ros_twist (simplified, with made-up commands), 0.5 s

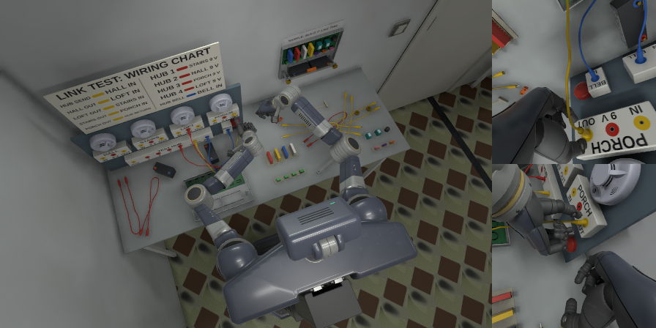R 648 -114 216, -13 -12 -98, 69 70 -18, 13, tips 17 27 106, 17 68 108, 6 43 74, -10 41 66, -21 39 59. L 692 24 215, 99 12 -7, 3 26 96, 16, tips 15 -25 124, 15 -69 126, 6 -44 74, -10 -40 66, -22 -40 59. Base. Camera 11 177 1474, 35 -9 -93, -32 -95 -3

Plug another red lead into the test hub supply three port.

right_twist: {linear: {x: -0.002, y: 0.001, z: 0.000}, angular: {x: 0.00, y: 0.00, z: 0.00}}
right_gripper: {position: 0.014}
right_thumb: {thumb_x: 0.000, thumb_y: 0.000, thumb_z: 0.000}
right_index: {index_x: 0.000, index_y: 0.000, index_z: 0.000}
right_middle: {middle_x: 0.000, middle_y: 0.000, middle_z: 0.000}
right_ring: {ring_x: 0.000, ring_y: 0.000, ring_z: 0.000}
right_little: {little_x: 0.000, little_y: 0.000, little_z: 0.000}
left_twist: {linear: {x: -0.051, y: -0.013, z: 0.007}, angular: {x: 0.00, y: 0.00, z: 0.00}}
left_gripper: {position: 0.016}
left_thumb: {thumb_x: 0.000, thumb_y: 0.000, thumb_z: 0.000}
left_index: {index_x: 0.000, index_y: 0.000, index_z: 0.000}
left_middle: {middle_x: 0.000, middle_y: 0.000, middle_z: 0.000}
left_ring: {ring_x: 0.000, ring_y: 0.000, ring_z: 0.000}
left_little: {little_x: 0.000, little_y: 0.001, little_z: 0.002}
cmd_vel: {linear: {x: 0.000, y: 0.000}, angular: {z: 0.000}}
